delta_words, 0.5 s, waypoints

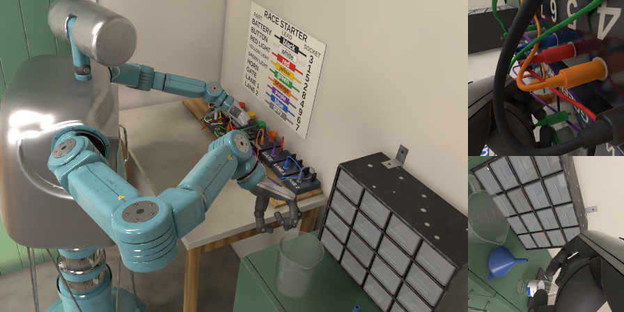R 164 697 707, 14 87 -48, 96 0 29, 12, tips 17 28 107, 17 66 108, 7 43 74. L 172 921 1527, 73 56 40, -48 -1 88, 0, tips 16 -40 106, 19 -53 107, 7 -43 68. Base. Camera 994, 5 58 82, 100 -9 0

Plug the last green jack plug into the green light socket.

R right 0t500500500i500501500m500500500 L left 8 down 7 near 5 tipaway 0 open 14t501513501i498486500m499499510 B500500500
